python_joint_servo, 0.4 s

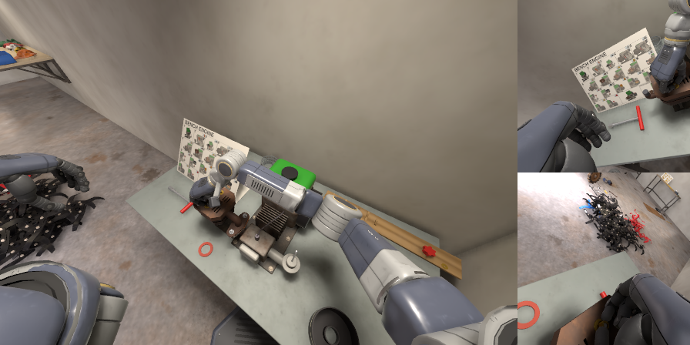R joints -13 61 -61 64 65 -66 -24, 432 221 185, 0 -1 -100, 3 100 -1, 1, tips 17 35 107, 18 58 108, 7 43 74, -10 40 66, -22 39 59. L joints 97 69 -32 110 91 -114 -7, 297 436 412, 0 -1 -100, -99 17 0, 35, tips 15 -22 124, 21 -72 126, 4 -72 125, -13 -73 121, -28 -74 110. Torso joints 602. Base. Head 5 47. Camera 112 9 722, 68 5 -73, 8 -100 0
right.servo_j([-0.228, 1.073, -1.069, 1.119, 1.141, -1.147, -0.417])
right.gripper.move(0.001)
right.move_thumb(0.017, 0.035, 0.107)
right.move_index(0.018, 0.058, 0.108)
right.move_middle(0.007, 0.043, 0.074)
right.move_ring(-0.010, 0.040, 0.066)
right.move_little(-0.022, 0.039, 0.059)
left.servo_j([1.688, 1.206, -0.556, 1.918, 1.587, -1.983, -0.116])
left.gripper.move(0.035)
left.move_thumb(0.015, -0.022, 0.124)
left.move_index(0.021, -0.072, 0.126)
left.move_middle(0.004, -0.072, 0.125)
left.move_ring(-0.013, -0.073, 0.121)
left.move_little(-0.028, -0.074, 0.110)
torso.move(0.602)
base.move(0.000, 0.000, 0.000)
head.move(0.080, 0.821)

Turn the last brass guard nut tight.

right.servo_j([-0.210, 1.059, -1.095, 1.179, 1.048, -1.120, -0.238])
right.gripper.move(0.000)
right.move_thumb(0.018, 0.042, 0.102)
right.move_index(0.020, 0.050, 0.104)
right.move_middle(0.007, 0.043, 0.071)
right.move_ring(-0.010, 0.040, 0.063)
right.move_little(-0.021, 0.040, 0.057)
left.servo_j([1.689, 1.206, -0.555, 1.919, 1.589, -1.983, -0.114])
left.move_thumb(0.015, -0.021, 0.125)
left.move_little(-0.029, -0.074, 0.109)
